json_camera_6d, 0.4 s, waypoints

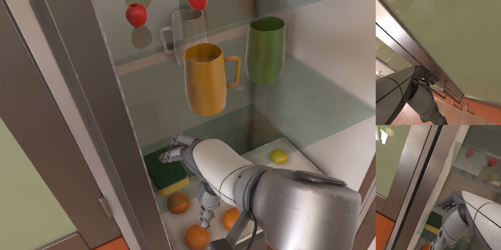R -5 101 497, -32 49 81, -44 -84 33, 104, tips 9 -10 133, 25 112 135, 7 113 135, -12 113 132. L -424 170 242, 11 74 67, 93 16 -32, 104, tips 9 10 133, 25 -112 135, 7 -113 135, -11 -113 131. Camera 507, -11 -73 -67
{"right": {"position": [-0.005, 0.101, 0.497], "rotation": [-0.840, 0.247, -0.484, -0.437, -0.835, 0.334], "gripper": 0.104, "thumb": [0.009, -0.010, 0.133], "index": [0.025, 0.112, 0.135], "middle": [0.007, 0.113, 0.135], "ring": [-0.012, 0.113, 0.132]}, "left": {"position": [-0.424, 0.170, 0.242], "rotation": [0.342, -0.659, 0.669, 0.933, 0.155, -0.324], "gripper": 0.104, "thumb": [0.009, 0.010, 0.133], "index": [0.025, -0.112, 0.135], "middle": [0.007, -0.113, 0.135], "ring": [-0.011, -0.113, 0.131]}}

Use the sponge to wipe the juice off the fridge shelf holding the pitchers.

{"done": true}
